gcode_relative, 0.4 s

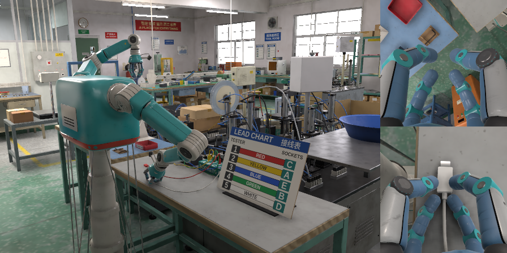R 221 -93 18, 2 71 -71, 71 -51 -49, 18, tips 0 -17 123, 18 0 124, 0 15 122, -15 0 122. L 425 355 510, 0 -1 -100, 1 -100 1, 24, tips 0 19 123, 19 0 123, 0 -19 123, -19 0 123. Base. Camera -617 -1482 628, 61 77 -21, 78 -62 -2

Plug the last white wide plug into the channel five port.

T1 G91 G1 X-0.3 Y0.7 Z-3.8 A0.0 B0.0 C0.0 S9.1
T1 M100 (thumb) 0.0 6.0 0.1
T1 M100 (index) -5.5 0.0 0.2
T1 M100 (middle) 0.0 -0.4 -0.5
T1 M100 (ring) 0.1 0.0 -0.7
T2 G91 G1 X0.0 Y0.0 Z0.0 A0.0 B0.0 C0.0 S24.0
